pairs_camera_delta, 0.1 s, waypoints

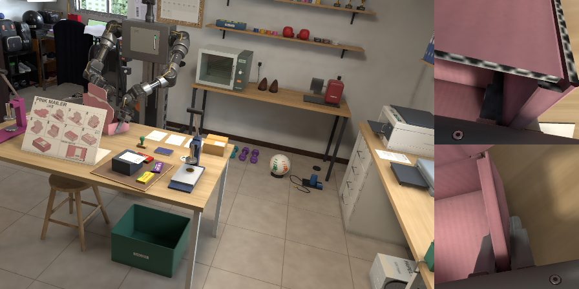R -807 -171 2216, -43 90 1, -75 -36 55, 9. L -639 -89 2090, -44 90 1, 75 37 -55, 9. Base. Camera 914, 13 -90 -42

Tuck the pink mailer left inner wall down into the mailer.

R: position x=-14 y=+7 z=+6 rotation rx=-0.9 ry=+5.7 rz=+3.3 grip=-9 | L: position x=-33 y=+13 z=-11 rotation rx=-0.8 ry=+5.2 rz=+2.0 grip=-9 | base forward=+0 left=+0 turn_left=+0.0
